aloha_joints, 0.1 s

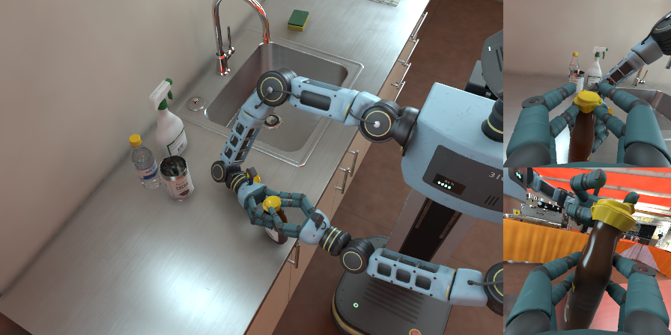R joints 37 95 -95 82 -162 -95 -69, 301 -398 89, 34 94 7, 91 -34 23, 26, tips 19 -11 127, 19 31 133, -19 21 130, -19 -21 131. L joints 75 -17 -104 69 -137 -16 -48, 316 -382 176, -14 -99 -1, -98 14 13, 31, tips 19 24 131, 19 -23 131, -19 -20 131, -19 18 130. Torso joints 749. Camera 824 -126 1138, -49 -32 -81, -49 87 -4
[1.302, -0.293, -1.809, 1.204, -2.383, -0.282, -0.835, 0.28, 0.019, 0.024, 0.131, 0.019, -0.023, 0.131, -0.019, -0.020, 0.131, -0.019, 0.018, 0.130, 0.640, 1.649, -1.650, 1.434, -2.819, -1.651, -1.211, 0.24, 0.019, -0.011, 0.127, 0.019, 0.031, 0.133, -0.019, 0.021, 0.130, -0.019, -0.021, 0.131, 0.749]

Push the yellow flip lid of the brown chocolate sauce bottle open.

[1.303, -0.297, -1.809, 1.197, -2.382, -0.284, -0.832, 0.41, 0.019, 0.031, 0.131, 0.019, -0.031, 0.131, -0.019, -0.031, 0.130, -0.019, 0.031, 0.129, 0.635, 1.633, -1.658, 1.422, -2.820, -1.649, -1.217, 0.10, 0.018, -0.002, 0.124, 0.019, -0.009, 0.117, -0.019, -0.007, 0.119, -0.019, 0.006, 0.119, 0.748]
